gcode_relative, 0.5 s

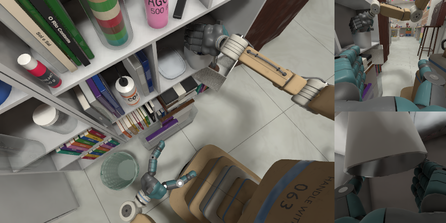R 603 -528 170, 68 -42 -60, 64 74 20, 133, tips 0 -83 180, 43 77 183, 14 77 183, -14 77 183, -43 77 183. L 351 24 88, -9 -100 1, -100 9 0, 155, tips 0 92 181, 43 -89 184, 14 -89 184, -14 -89 184, -43 -89 184. Camera 360 61 863, 19 -24 -95, -79 -61 -1

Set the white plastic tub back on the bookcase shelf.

T1 G91 G1 X0.0 Y0.1 Z-0.3 A0.0 B0.0 C0.0 S149.8
T1 M100 (thumb) 0.0 -23.1 -2.5
T1 M100 (index) 0.0 18.3 -1.3
T1 M100 (middle) 0.0 16.6 -1.1
T1 M100 (ring) 0.0 16.6 -1.1
T1 M100 (little) 0.0 16.6 -1.1
T2 G91 G1 X0.0 Y0.0 Z0.0 A0.0 B0.0 C0.0 S154.6
